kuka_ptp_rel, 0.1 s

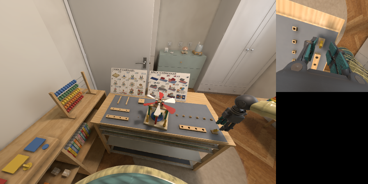R joints 121 68 47 110 95 73 -59, 661 -452 109, 0 0 -100, -100 -10 0, 40. Torso joints 589. Base. Camera 134 23 701, 76 22 -61, 28 -96 0

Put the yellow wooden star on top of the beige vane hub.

PTP_REL {A1 -0.50, A2 -0.06, A3 -0.26, A4 -0.07, A5 -0.32, A6 -0.82, A7 -0.19}
